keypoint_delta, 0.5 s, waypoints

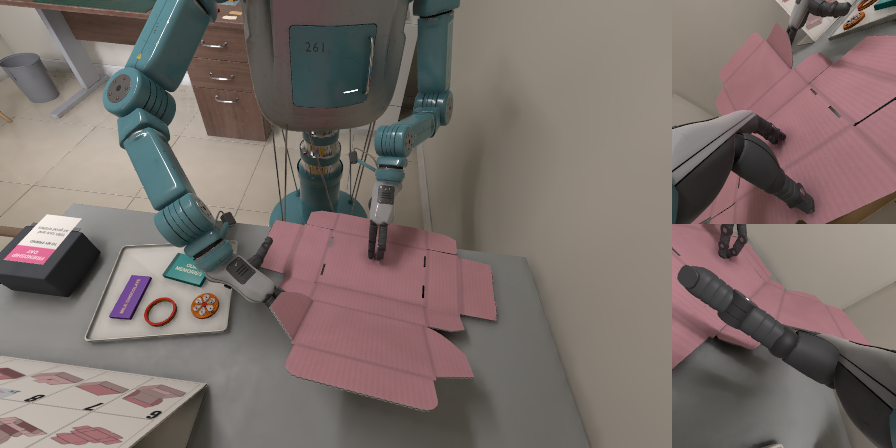R -114 566 235, 4 96 -26, 89 -15 -43, 96, tips 122 1 31, 27 141 100, 5 154 102. L 120 579 440, 0 100 -9, 10 9 99, 90, tips 14 5 125, 20 -98 127, 3 -102 124. Base. Camera 1333, 4 77 63, 100 -5 0

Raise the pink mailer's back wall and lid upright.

R524426549481491482496509513t500500500i500506492m500499501 L501513499499496495500505523t501496501i501499500m501504501 B500500500
